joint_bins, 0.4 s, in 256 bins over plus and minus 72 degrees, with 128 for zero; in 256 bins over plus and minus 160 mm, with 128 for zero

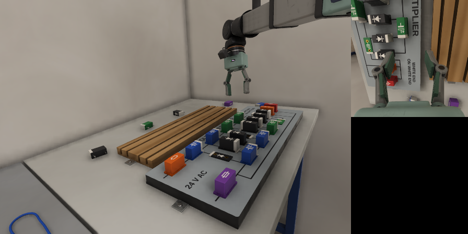R joints 37 87 117 117 7 -104 -125, 565 -356 114, -16 27 -95, 99 0 -17, 57. Torso joints 702. Base. Camera 279 336 256, 63 -72 -30, -77 -63 -9

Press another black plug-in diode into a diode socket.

107 128 142 142 95 140 152 151 128 128 128 128
